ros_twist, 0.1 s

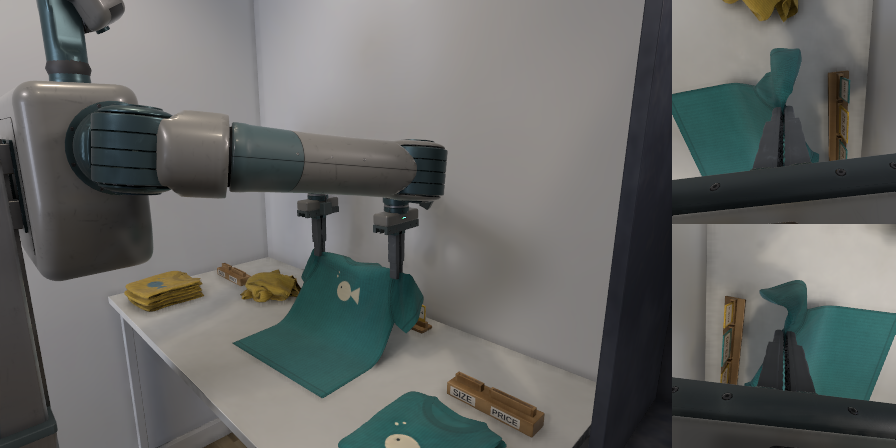R 708 -159 203, 0 -1 -100, -100 -4 0, 4. L 696 140 203, 0 0 -100, 100 3 0, 4. Base. Camera -114 -859 582, 64 73 -22, 75 -66 -2

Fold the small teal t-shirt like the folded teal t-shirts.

right_twist: {linear: {x: 0.019, y: 0.011, z: 0.184}, angular: {x: 0.01, y: 0.00, z: -0.05}}
right_gripper: {position: 0.001}
left_twist: {linear: {x: 0.032, y: 0.012, z: 0.184}, angular: {x: 0.03, y: 0.03, z: -0.06}}
left_gripper: {position: 0.000}
cmd_vel: {linear: {x: 0.000, y: 0.000}, angular: {z: 0.00}}
